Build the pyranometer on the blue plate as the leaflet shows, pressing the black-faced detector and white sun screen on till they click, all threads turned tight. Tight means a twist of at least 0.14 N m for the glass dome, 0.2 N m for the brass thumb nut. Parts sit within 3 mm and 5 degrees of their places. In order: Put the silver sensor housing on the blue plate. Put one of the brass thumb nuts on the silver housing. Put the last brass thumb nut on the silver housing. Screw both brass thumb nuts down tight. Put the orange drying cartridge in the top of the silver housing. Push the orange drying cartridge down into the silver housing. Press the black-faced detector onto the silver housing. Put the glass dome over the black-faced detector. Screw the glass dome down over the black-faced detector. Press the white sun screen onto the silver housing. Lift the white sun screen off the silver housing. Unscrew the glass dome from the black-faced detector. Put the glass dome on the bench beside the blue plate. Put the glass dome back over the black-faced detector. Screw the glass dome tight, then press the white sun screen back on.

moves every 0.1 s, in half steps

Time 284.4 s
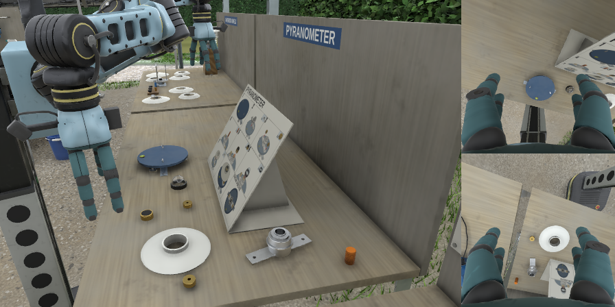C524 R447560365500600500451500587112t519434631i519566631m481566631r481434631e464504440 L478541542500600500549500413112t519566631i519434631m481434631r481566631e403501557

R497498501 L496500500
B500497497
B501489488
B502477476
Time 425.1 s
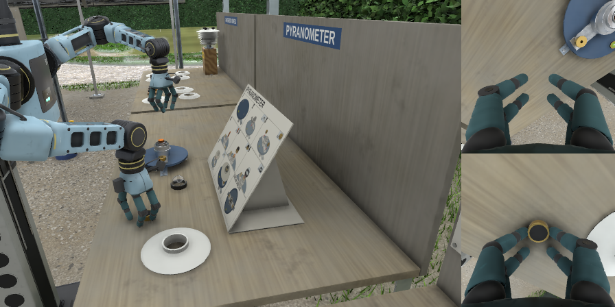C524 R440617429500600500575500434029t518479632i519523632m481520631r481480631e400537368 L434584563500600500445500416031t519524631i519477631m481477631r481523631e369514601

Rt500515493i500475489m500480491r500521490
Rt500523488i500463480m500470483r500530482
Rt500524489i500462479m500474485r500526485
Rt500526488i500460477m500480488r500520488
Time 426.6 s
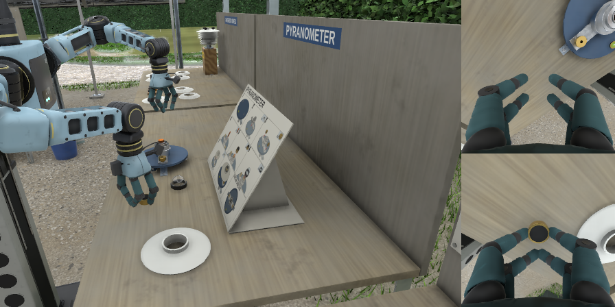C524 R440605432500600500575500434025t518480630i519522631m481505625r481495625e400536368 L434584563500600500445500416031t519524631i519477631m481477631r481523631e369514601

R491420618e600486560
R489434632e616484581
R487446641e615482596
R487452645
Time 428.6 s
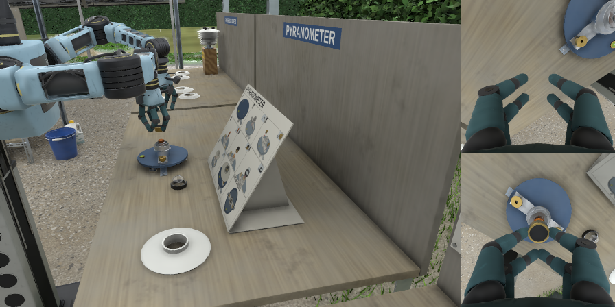C524 R435587513500600500575500434025t519480630i519522631m481505625r481495625e439530437 L434584563500600500445500416031t519524631i519477631m481477631r481523631e369514601

hold
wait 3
R498498495
hold
Ri500460476
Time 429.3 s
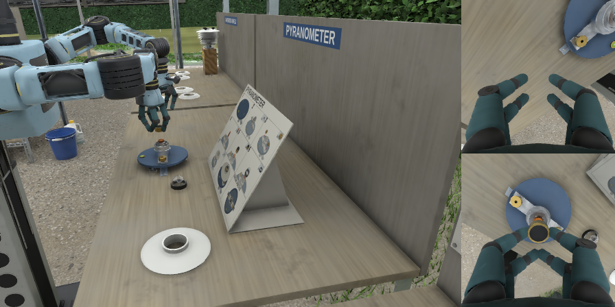C524 R435587513500600500575500434025t519480630i519522631m481505625r481495625e439530436 L434584563500600500445500416031t519524631i519477631m481477631r481523631e369514601

hold
R499500497
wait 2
R498518499496500498500t499527488i501458474m500478486r500522486
R497534501494500499500i501457473m500477485r500522485
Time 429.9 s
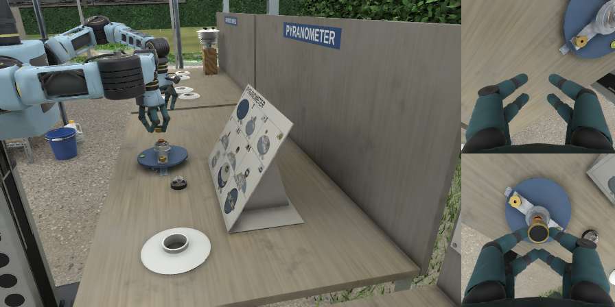C524 R435588513500600500575499434025t518480630i519521631m481505626r481495625e439530436 L434584563500600500445500416031t519524631i519477631m481477631r481523631e369514601

R497550501494500499500i501457473
R498552499i501457473
R496546498498500499500
R497534496
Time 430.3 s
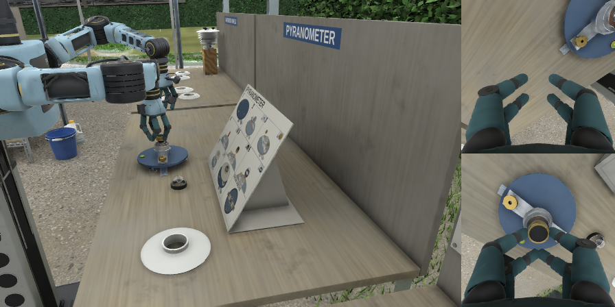C524 R435596513501600497575498434025t518480630i519521631m481505626r481495625e439533438 L434584563500600500445500416031t519524631i519477631m481477631r481523631e369514601

R497526496
R497522496
R499520497
R497520496
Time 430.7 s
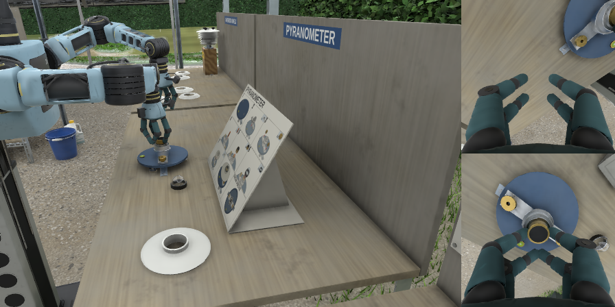C524 R435598513501600497575497434025t518480630i519521631m481505626r481495625e439535439 L434584563500600500445500416031t519524631i519477631m481477631r481523631e369514601

R497524496
R499526497
R499526497t501529486i500458474m500477484r500523484
R499528497t501529485i500457473m500476483r500524483
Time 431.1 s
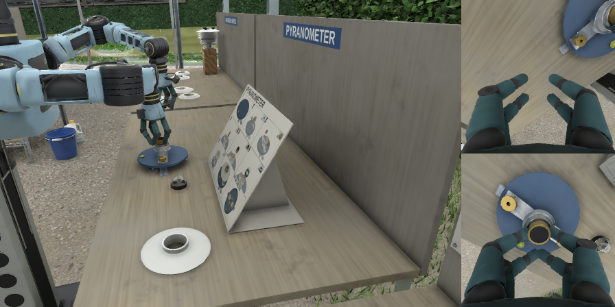C524 R435599513502600499575498434025t518481629i519522631m481505626r481495625e439535438 L434584563500600500445500416031t519524631i519477631m481477631r481523631e369514601

Rt501529485i500455472m500475482r500525482
Rt500529485i500453470m500474480r500526481
Rt500530484i500451467m500472478r500528478
Rt500531483i500450466m500470477r500529477
Ri500450465m500470476
Rt500532482r500529476
hold
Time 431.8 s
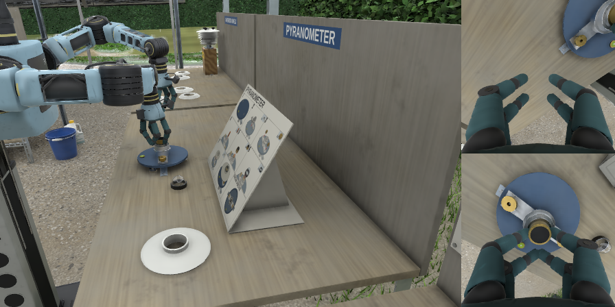C524 R435599513503600499575497434024t518482629i519523631m481505626r481496625e439535439 L434584563500600500445500416031t519524631i519477631m481477631r481523631e369514601

R503528495
hold
R503530495
R503528495i500449463m500469475r500530475
R503524495
R503516495t501533481m500469473r500530474
R501510494i500449462m500468473r500531474
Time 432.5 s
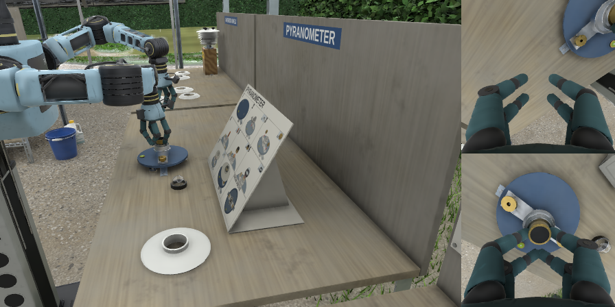C524 R435599513503600499575497434024t518482629i519522631m481505625r481496625e439535438 L434584563500600500446500416031t519524631i519477631m481477631r481523631e369514601

R502506496
R502502496
R500498496
R500496496
